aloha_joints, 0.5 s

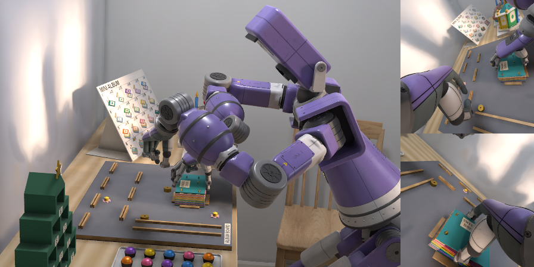R joints 128 7 -102 117 52 -97 109, 448 70 67, 8 -9 -99, 100 2 8, 86, tips 15 -2 124, 24 100 126, 7 98 125, -10 43 55. L joints 95 56 -34 98 92 -89 -20, 533 253 183, -1 0 -100, -58 81 0, 6, tips 17 -32 107, 18 -63 108, 7 -44 74, -10 -40 66. Torso joints 329. Base. Camera 365 1854 763, 4 -96 -28, -100 -5 6
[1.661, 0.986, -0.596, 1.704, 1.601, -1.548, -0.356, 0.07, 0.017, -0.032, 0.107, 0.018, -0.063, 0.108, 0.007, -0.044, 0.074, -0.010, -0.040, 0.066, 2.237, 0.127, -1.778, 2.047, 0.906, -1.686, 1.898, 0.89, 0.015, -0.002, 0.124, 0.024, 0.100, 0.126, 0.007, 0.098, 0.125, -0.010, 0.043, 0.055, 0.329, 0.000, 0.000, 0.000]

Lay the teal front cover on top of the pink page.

[1.662, 0.986, -0.596, 1.703, 1.601, -1.549, -0.356, 0.07, 0.017, -0.031, 0.107, 0.018, -0.063, 0.108, 0.007, -0.044, 0.074, -0.010, -0.041, 0.065, 2.224, 0.182, -1.792, 2.103, 0.842, -1.626, 1.964, 0.74, 0.016, 0.008, 0.125, 0.024, 0.097, 0.127, 0.006, 0.090, 0.125, -0.010, 0.043, 0.056, 0.329, 0.000, 0.000, 0.000]
